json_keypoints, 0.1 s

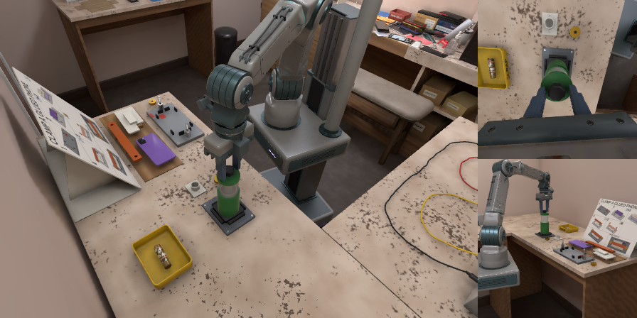R 451 355 1027, 0 0 -100, -93 -37 0, 40. Camera 645 785 1532, -32 -63 -70, -90 43 3
{"arm": {"points": [451.0, 354.8, 1147.4, 478.9, 366.1, 1027.5, 423.5, 343.7, 1027.4]}}

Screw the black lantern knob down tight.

{"arm": {"points": [451.4, 353.5, 1147.3, 470.8, 376.6, 1027.3, 432.4, 330.8, 1027.2]}}
